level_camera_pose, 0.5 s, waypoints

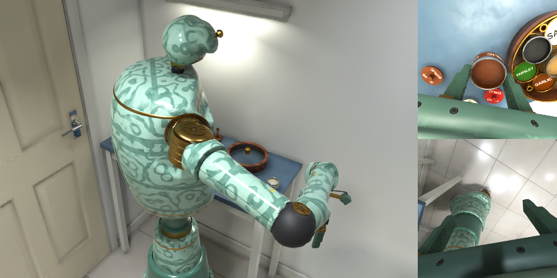R 325 827 760, 0 100 0, 17 0 -99, 110. L -137 947 1509, 0 100 2, 23 1 -97, 52. Base. Camera 1051, 1 55 83, 100 -3 0
R581707440500600500517500401110 L466737627500600502523501403052 B500500500

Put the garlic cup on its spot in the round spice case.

L466737586500600501545501411042
